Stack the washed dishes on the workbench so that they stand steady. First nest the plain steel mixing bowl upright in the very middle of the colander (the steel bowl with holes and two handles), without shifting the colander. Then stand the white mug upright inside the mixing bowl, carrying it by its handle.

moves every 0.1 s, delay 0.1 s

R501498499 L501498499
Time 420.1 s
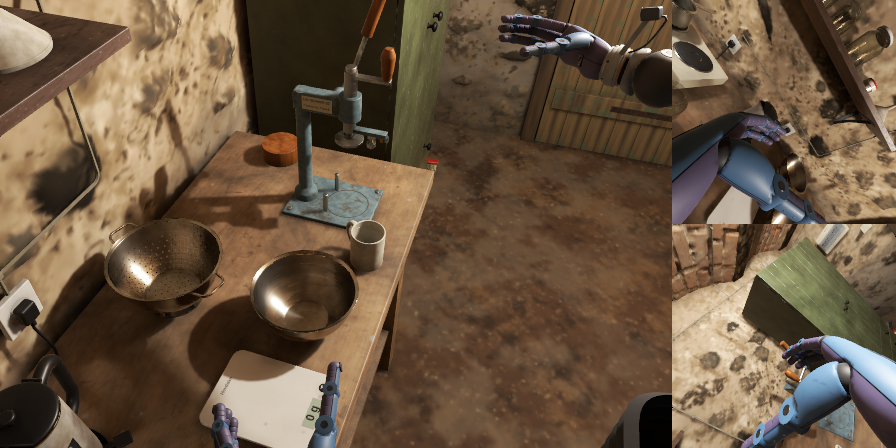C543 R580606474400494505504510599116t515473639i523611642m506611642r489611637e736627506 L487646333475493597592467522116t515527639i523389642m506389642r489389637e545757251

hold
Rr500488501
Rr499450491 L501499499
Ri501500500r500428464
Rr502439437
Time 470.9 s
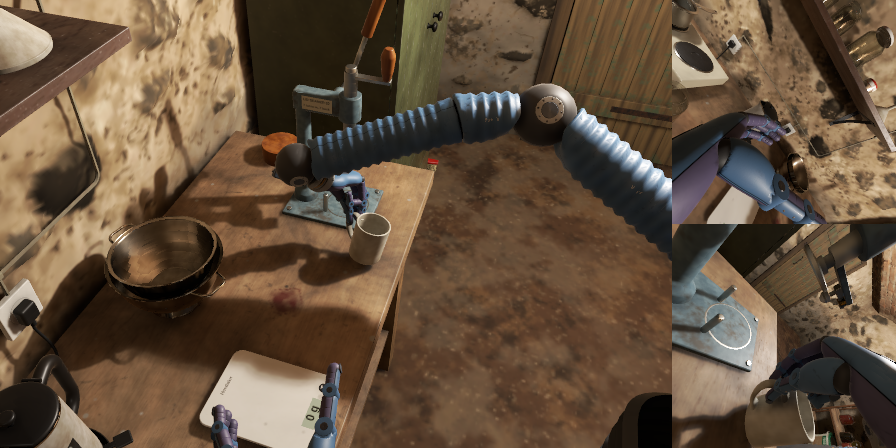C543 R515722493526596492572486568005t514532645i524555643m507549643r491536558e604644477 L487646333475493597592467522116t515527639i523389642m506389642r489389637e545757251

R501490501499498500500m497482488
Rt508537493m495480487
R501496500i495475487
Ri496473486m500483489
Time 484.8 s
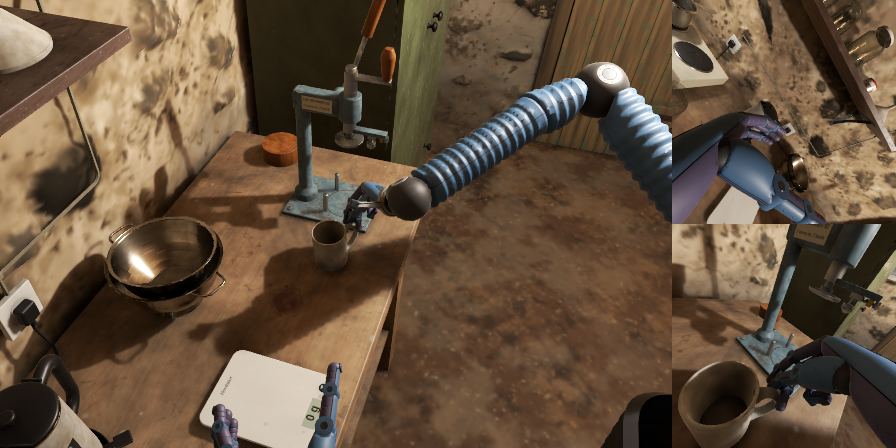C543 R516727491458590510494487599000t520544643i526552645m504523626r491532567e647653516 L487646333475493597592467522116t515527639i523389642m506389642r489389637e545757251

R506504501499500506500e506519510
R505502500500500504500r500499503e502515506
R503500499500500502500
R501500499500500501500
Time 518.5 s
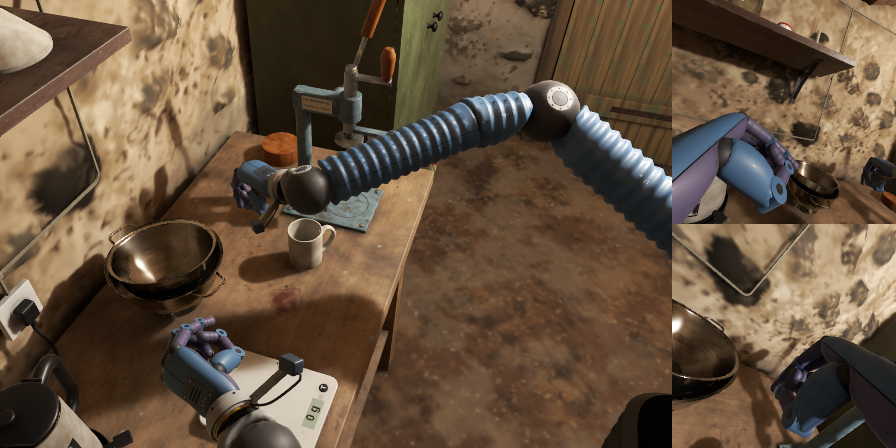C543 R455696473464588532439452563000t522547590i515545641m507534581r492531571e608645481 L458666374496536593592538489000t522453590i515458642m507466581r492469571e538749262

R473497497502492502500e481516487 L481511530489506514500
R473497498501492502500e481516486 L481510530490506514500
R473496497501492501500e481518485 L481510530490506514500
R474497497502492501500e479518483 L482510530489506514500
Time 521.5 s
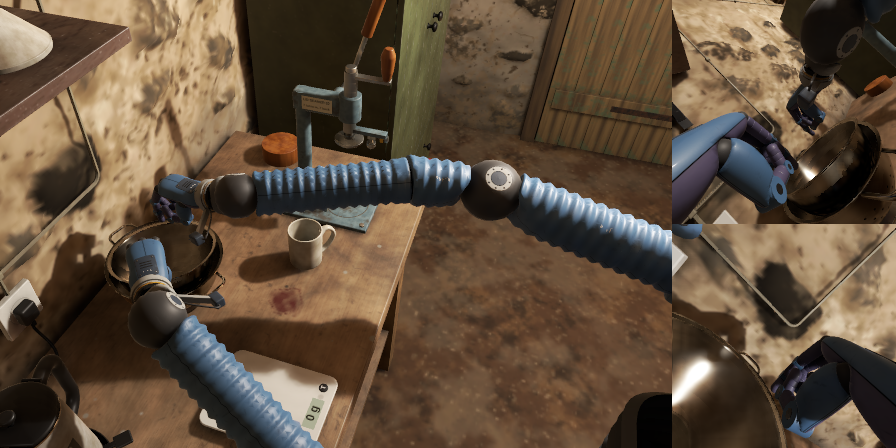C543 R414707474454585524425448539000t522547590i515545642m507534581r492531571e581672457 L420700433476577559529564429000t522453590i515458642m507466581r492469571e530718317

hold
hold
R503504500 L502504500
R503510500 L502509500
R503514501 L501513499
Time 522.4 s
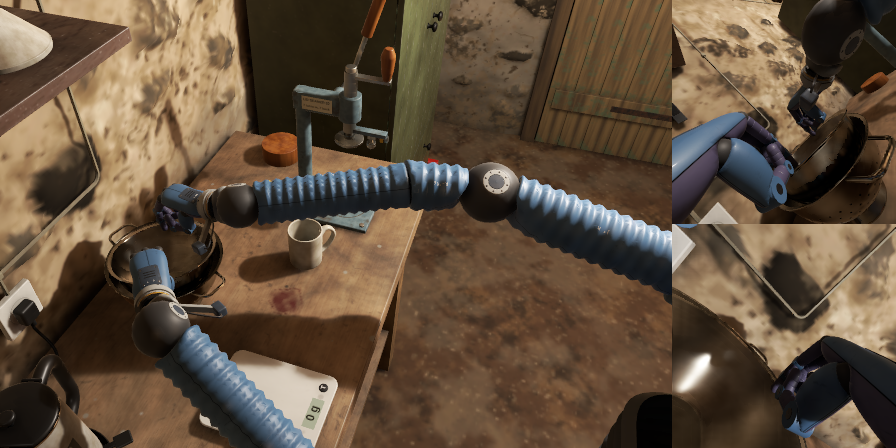C543 R414714475453585524425448539000t522547590i515545642m507534581r492531571e581675458 L420706433476577559529564429000t522453590i515458642m507466581r492469571e531722316

R502505504 L502503496
R502501504 L502499496
R502499503 L502497496
L502497497
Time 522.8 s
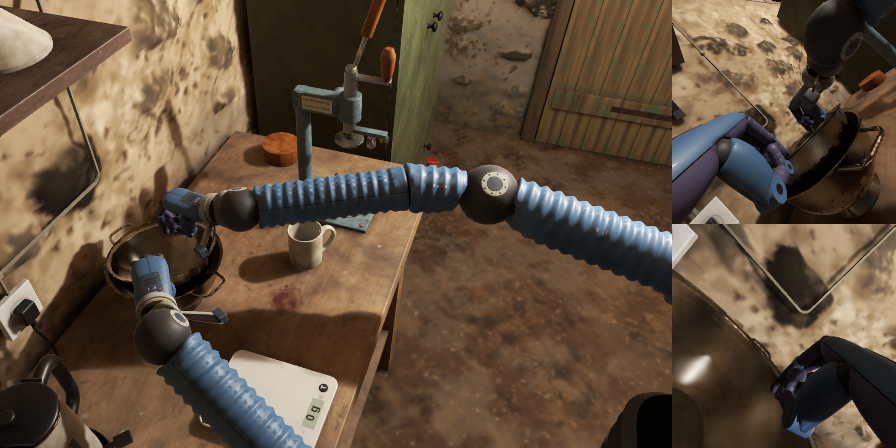C543 R414717476454585524424448539000t522547590i515544641m507534581r492531571e581677458 L420709432476577559529564429000t522453590i515458642m507466581r492469571e531725315

Ri498502501
R503499501
Ri498502502 Li501503498
Ri498501502
hold
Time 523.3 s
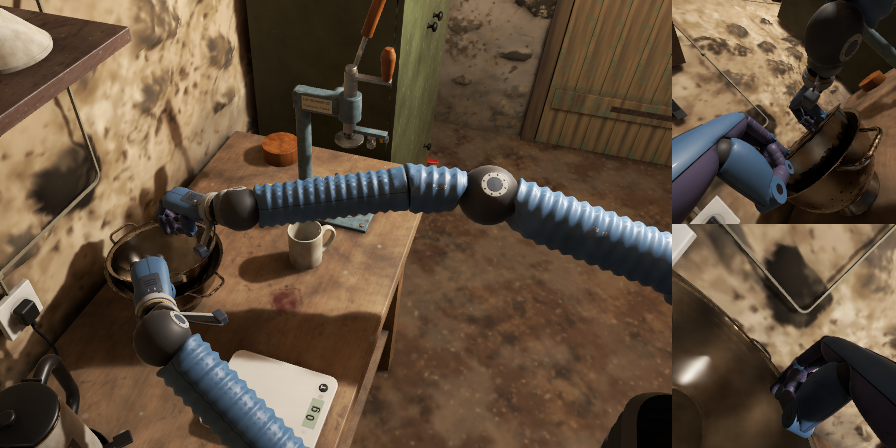C543 R413717476453585524425448539000t522547590i516542641m507534581r492531571e581677458 L421709431476577559529564429000t522453590i515456643m507466581r492469571e531725315

Ri498500501 Li500504498
Ri498501501
Ri498502501 Li500504498
Li501504498
Ri497504502 Li501505499
hold
Ri497505502
Li500504498
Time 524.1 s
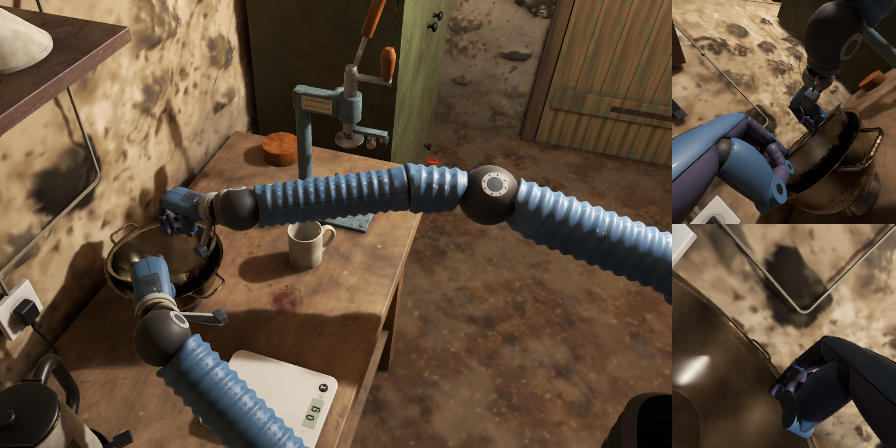C543 R413717476453585524425448539000t522547590i516540641m507534581r492531571e581677458 L421709431476577559529564429000t522453590i516457643m507466581r492469571e531725315

Ri497506502
L502498498
R503500503i497506502 L502497497
R502500504i497507502 L502497496i501505498
Ri497507503
R503498504501500501500 L502496497i501506497
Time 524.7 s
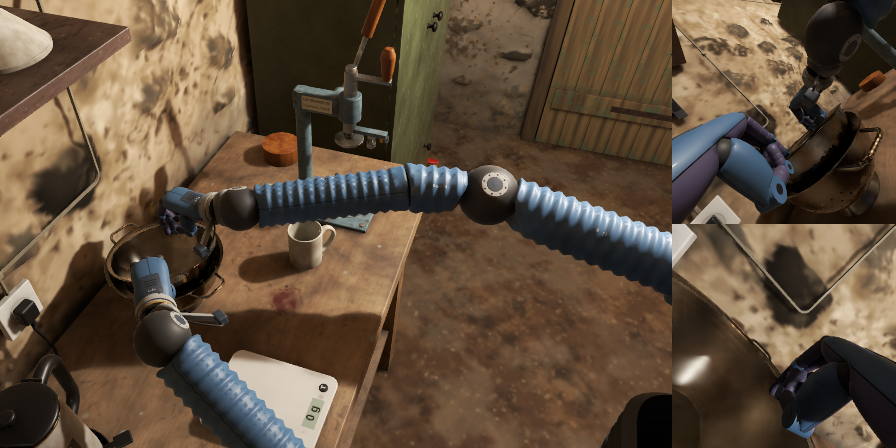C543 R414717476453585524425448539000t522547590i516540641m507534581r492531571e581677458 L421709431476577559529564429000t522453590i515457643m507466581r492469571e531725314

R503496504i497509504 Li501507496
R503493505i496510504 L502495498501500502500i501508496
R503490504501500502500i496511504
R503489504501500503500i496512504 L502495497501499502500i501508496
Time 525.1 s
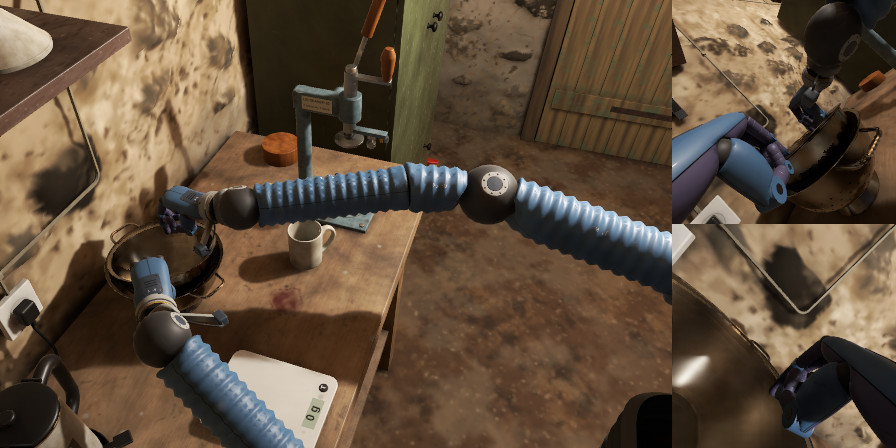C543 R413716477453585524425447539000t522547590i516539641m507534581r492531571e581676458 L421709430475576560528565429000t522453590i515456643m507466581r492469571e531726314

R503490504 L502497497500499503500
R503491503501501502500i497510504 L502499497500500503500i501509496
R503492502501501503500 L502501497501500502500e501502500
R503494502501500503500 L503501497501500502500i502509496
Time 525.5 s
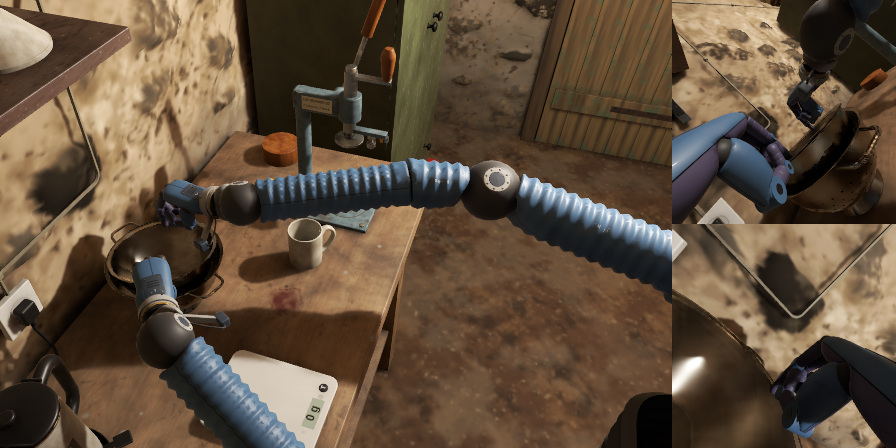C543 R413712477450583525427444539000t522547590i515542642m507534581r492531571e582675460 L421708430472575560526566430000t522453590i515456643m507466581r492469571e531727313

R503495502 L502501497500500502500i502510495
R503496502500500501500i497507502 L502500498
L502499498500500501500
hold
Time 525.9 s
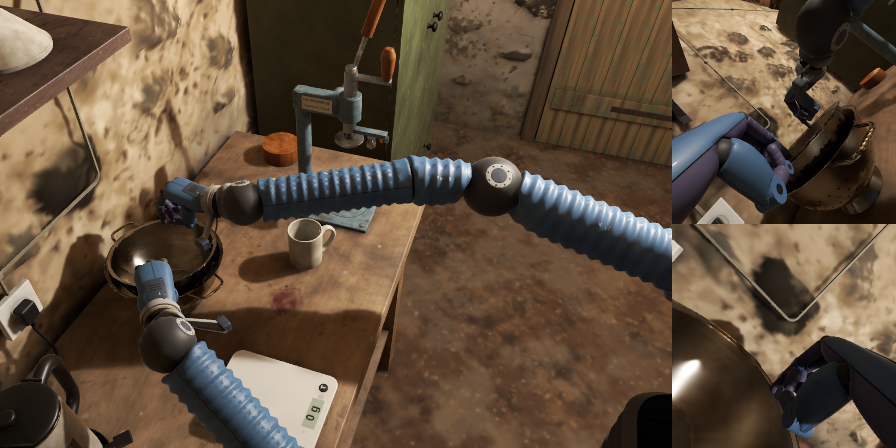C543 R413711477448581525428442538000t522547590i515543643m507534581r492531571e583673461 L421710430471574561525567430000t522453590i515457643m507466581r492469571e531729312

R502498502i497506502 Li502510495
hold
Ri497505502
hold
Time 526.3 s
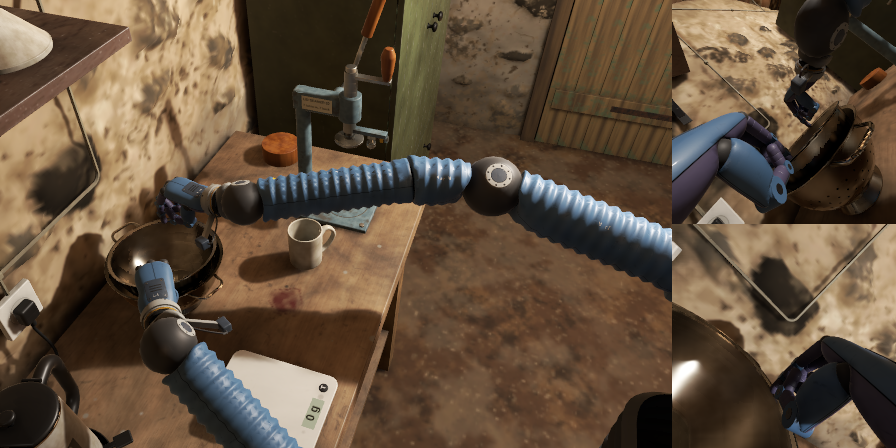C543 R413711477448581525428442538000t522547590i515543643m507534581r492531571e583674461 L421710430470574561524567430000t522453590i516458642m507466581r492469571e531729312

R503499498 L501497502
R504501493i498505501 L500497507
R505504491501500501500i498504501 L501498508
R504507492i498500499e495507493 L502500505i500505498
R503509494i499498498 L502501501i499500500
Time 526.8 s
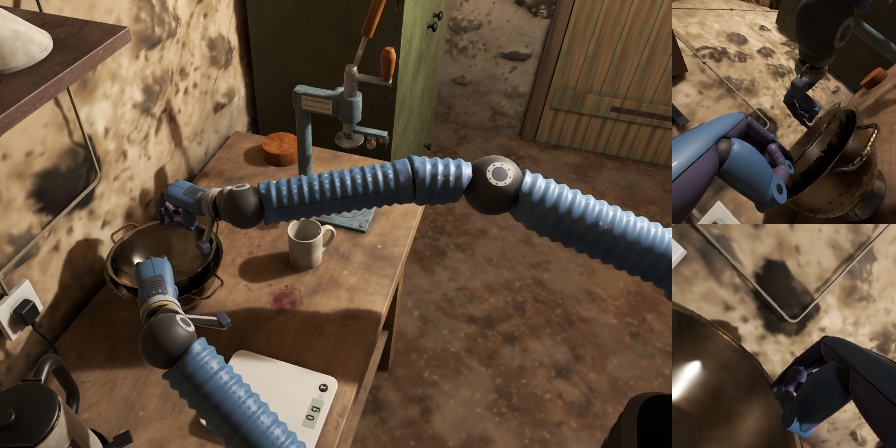C543 R414712475447581526429441538000t522547590i514547644m507534581r492531571e583673461 L420710432470574561524567430000t522453590i517466638m507466581r492469571e531728314

R502509495i499497497 L502500500i499497502
R503507497 L502499500i499496502
R503503499i498499499 Li499495502
Ri498501500 Li499495502
